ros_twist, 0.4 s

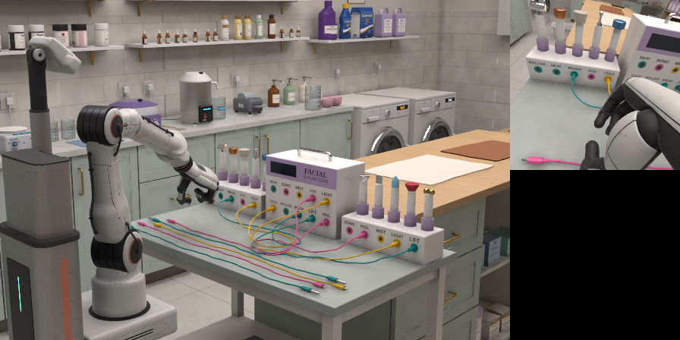R 529 218 89, 10 38 -92, 95 -30 -2, 13, tips 24 42 155, 24 91 157, 8 61 105, -14 57 93, -30 55 85. Base. Camera -1011 -1597 746, 69 69 -22, 70 -71 0

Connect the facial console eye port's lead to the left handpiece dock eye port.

twist: {linear: {x: -0.079, y: 0.171, z: -0.063}, angular: {x: 0.06, y: 0.06, z: 0.60}}
gripper: {position: 0.013}
thumb: {thumb_x: 0.000, thumb_y: 0.000, thumb_z: 0.000}
index: {index_x: 0.000, index_y: 0.000, index_z: 0.000}
middle: {middle_x: 0.000, middle_y: 0.000, middle_z: 0.000}
ring: {ring_x: 0.000, ring_y: 0.000, ring_z: 0.000}
little: {little_x: 0.000, little_y: 0.000, little_z: 0.000}
cmd_vel: {linear: {x: 0.000, y: 0.000}, angular: {z: 0.000}}
